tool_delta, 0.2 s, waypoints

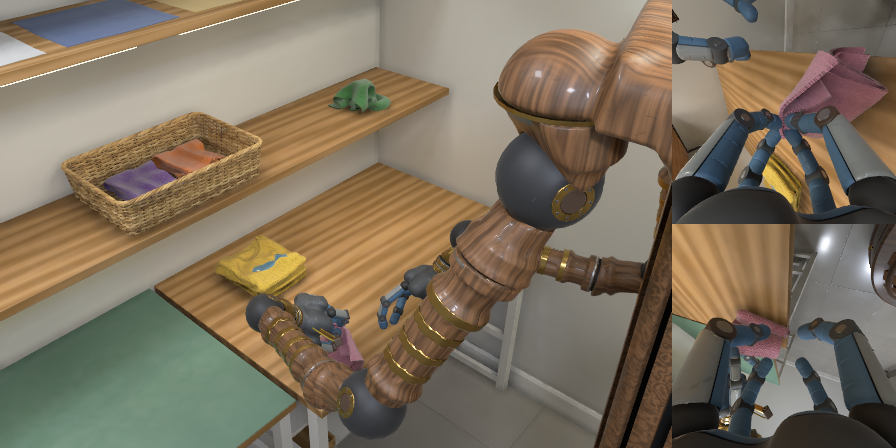R 122 1081 1169, -55 82 -16, 14 -10 -99, 60, tips 0 -40 179, 40 0 179, 0 39 178, -40 0 179. L -31 1087 1190, 51 65 56, 22 53 -82, 8, tips 0 14 175, 13 -3 174, 1 -14 174, -13 0 174. Base. Camera 1196, -2 55 83, 100 3 0

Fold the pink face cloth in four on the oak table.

R500500500t500500500i500500500m500500500r500500500 L496505508505504495492t500476483i467503474m499533475r533500474 B500500500
